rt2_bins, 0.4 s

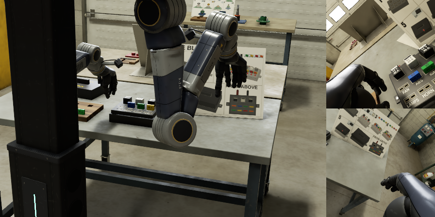R 334 -308 263, 0 0 -100, 100 0 0, 96, tips 15 -12 123, 21 106 124, 4 106 125, -13 107 122, -28 104 102. L 519 218 107, 14 2 -99, -98 -15 -14, 18, tips 15 -30 124, 24 -63 125, 6 -64 125, -10 -41 66, -21 -39 59. Base. Camera -966 -728 680, 85 41 -34, 44 -90 3

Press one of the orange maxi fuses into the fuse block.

0 128 128 128 128 128 128 0 128 128 128 128 128 128 128 128 128 128 128 128 128 128 128 95 198 122 130 121 131 207 128 128 128 128 128 128 128 128 128 128 128 128 128 128 128 128 128 128
